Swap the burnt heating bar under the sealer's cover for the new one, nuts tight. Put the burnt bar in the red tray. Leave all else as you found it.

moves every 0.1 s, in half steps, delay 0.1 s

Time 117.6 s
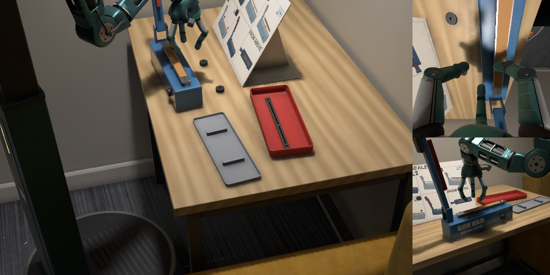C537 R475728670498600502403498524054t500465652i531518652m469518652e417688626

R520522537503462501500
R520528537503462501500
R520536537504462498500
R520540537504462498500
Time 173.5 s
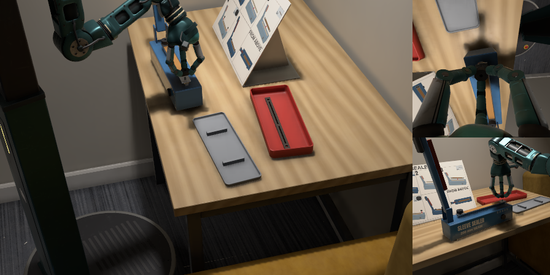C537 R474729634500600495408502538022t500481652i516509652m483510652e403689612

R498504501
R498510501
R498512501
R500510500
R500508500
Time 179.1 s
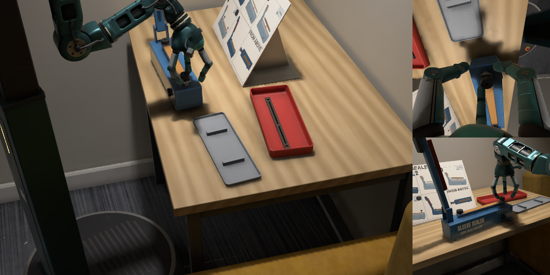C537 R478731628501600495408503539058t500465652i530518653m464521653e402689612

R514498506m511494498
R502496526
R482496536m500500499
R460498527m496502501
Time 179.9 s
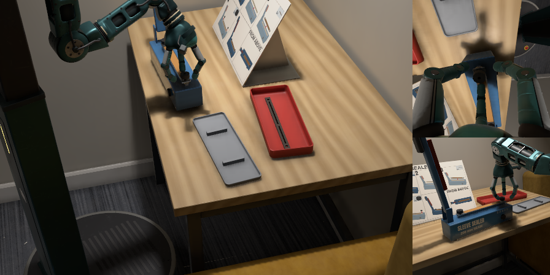C537 R473731631501600495408503539053t500465652i530518653m470517652e400689610

R523502493
R529502495m505497499
R528500489m507496499
R522500482m508495499
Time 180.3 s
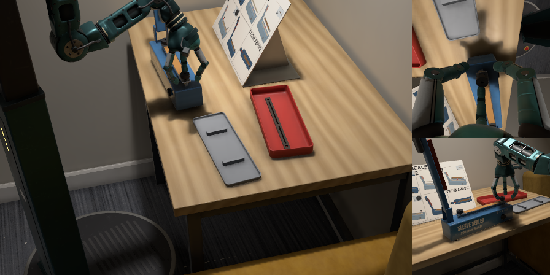C537 R476731629501600495408503538058t500465652i530518653m464521653e401689611

R517500480m509495499
R516498492m510494498
R514498506m511494498
R502496526m509495498
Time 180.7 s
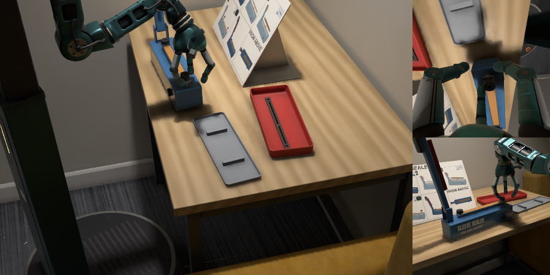C537 R480731627501600495408503539055t500465652i530518653m467519653e404690612

R482496536m501500500
R460498527m496502501
R449502505m495503501
R466504485
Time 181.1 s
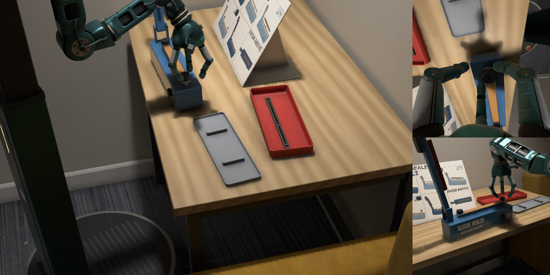C537 R477730632501600494408503539050t500465652i530518653m473515652e403690612

R492504475
R515504481
R522502491
R529502495
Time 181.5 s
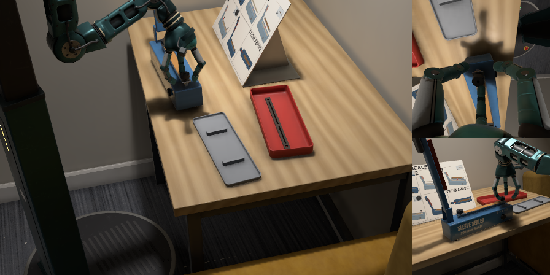C537 R473731629501600495408503539057t500465652i530518653m465520653e399689610

R529502490m507496499
R522500482m508495499
R517500480m509495498
R516498492m510494498
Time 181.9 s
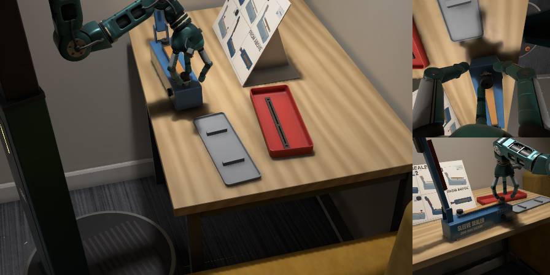C537 R478731628501600495408503539058t500465652i530518653m464521653e402689612

R515496508m511494497
R501496524m509495498
R482496536m500500501
R460500527m496502501
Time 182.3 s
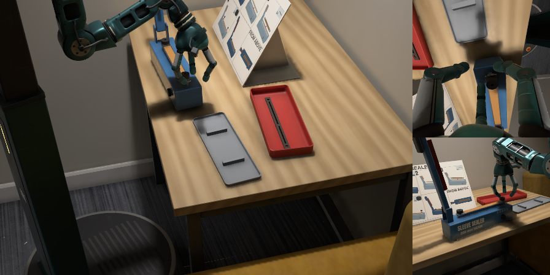C537 R481731629501600495408503539050t500465652i530518653m474515651e405690613

R449502505m495503501
R465504484
R492504475
R515502481
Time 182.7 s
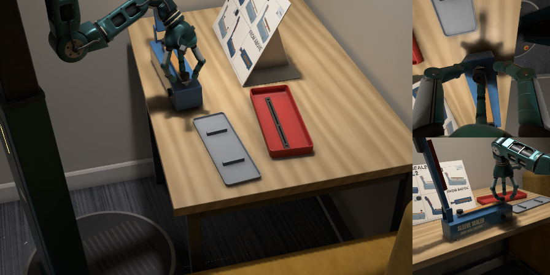C537 R472731631501600495408503539053t500465652i530518653m470517652e399689610

R523502493
R529502495
R529502490m507496499
R522500482m508495499
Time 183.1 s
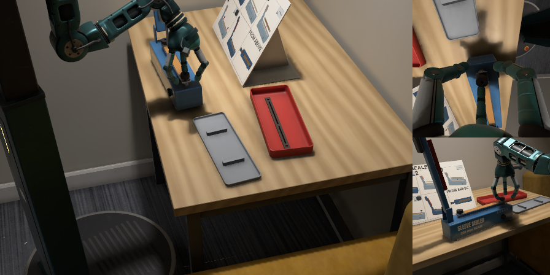C537 R476731629501600495408503538058t500465652i530518653m464521653e401689611

R517500480m509495499
R516498492m510494498
R515496508m511494498
R502496526m509495498
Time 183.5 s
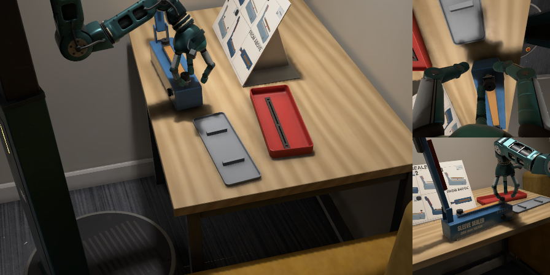C537 R480731627501600495408503539055t500465652i530518653m467519653e404690612

R482498536m500500501
R459500525m496502501
R448502508m495503501
R462502496
